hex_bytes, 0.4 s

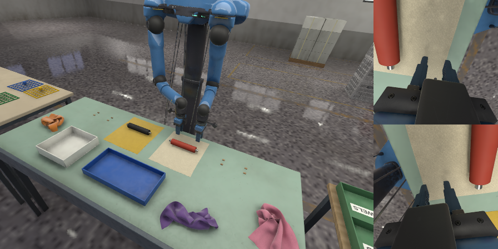R 8 778 1004, 0 100 0, -43 0 -90, 33. L 145 782 944, 0 100 0, 43 0 91, 33. Base. Camera 824, 5 58 81, 100 -8 0

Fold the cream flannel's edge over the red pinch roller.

7E77F785D800800800A717D77F7849800800800A66800800800
